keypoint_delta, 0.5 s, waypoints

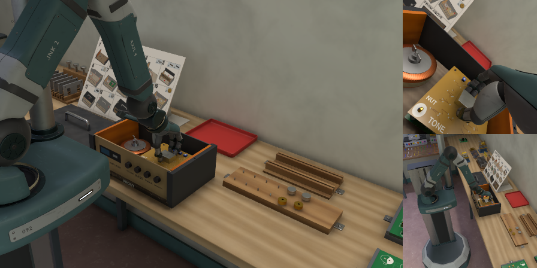R -71 636 1036, -1 100 1, 60 0 80, 35, tips 15 22 124, 21 72 125, 5 72 125. Base. Camera 722, 2 48 88, 100 -5 0

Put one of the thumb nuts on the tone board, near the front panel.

R500460500497500496503500504t500500500i500501500m500500500 B500500500
